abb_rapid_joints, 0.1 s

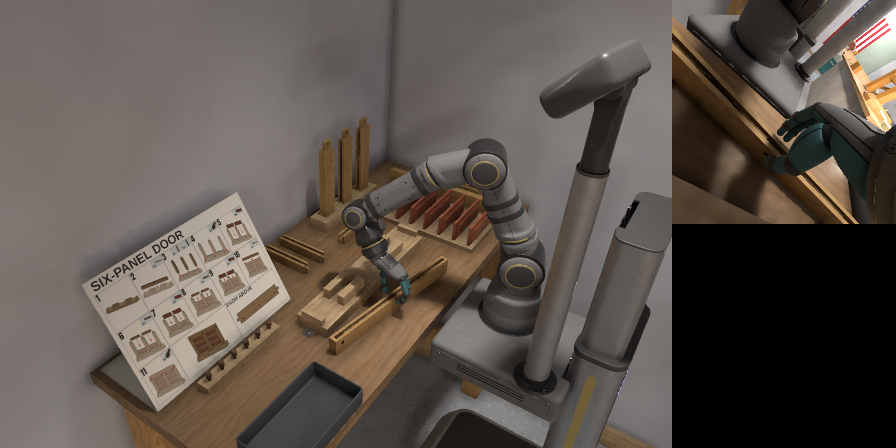R joints -19 18 4 110 16 86 -157, 303 146 49, 0 0 -100, -99 11 0, 34, tips 13 16 104, 18 62 105, 3 63 106. Torso joints 491. Base. Camera -214 1089 979, 49 -67 -56, -81 -59 0
MoveAbsJ [-19.1,18.0,3.9,109.9,16.1,85.6,-157.0], vmax, fine, tool0;
g_MoveTo 33.7;
Set_thumb [12.6,16.3,104.2];
Set_index [17.7,62.4,105.4];
Set_middle [3.5,62.7,105.6];
Set_torso [491.2];
Set_base [0.0,0.0,0.0];

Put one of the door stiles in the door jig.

MoveAbsJ [-18.9,20.1,4.0,111.0,16.0,82.4,-157.8], vmax, fine, tool0;
Set_thumb [12.2,16.3,104.3];
Set_index [17.7,62.6,105.4];
